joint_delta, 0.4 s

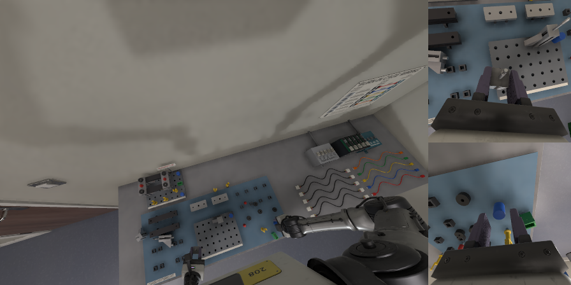R joints -1 59 -89 99 0 -40 0, 40 -351 75, 0 0 -100, -100 2 0, 38. L joints -9 38 -90 104 -57 -63 -83, 69 123 139, 63 -22 -75, -33 -95 0, 30. Torso joints 741. Base. Camera 218 -19 1009, 41 -13 -90, -30 -95 0

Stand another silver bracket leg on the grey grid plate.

L455431540429382395622470 B500500500
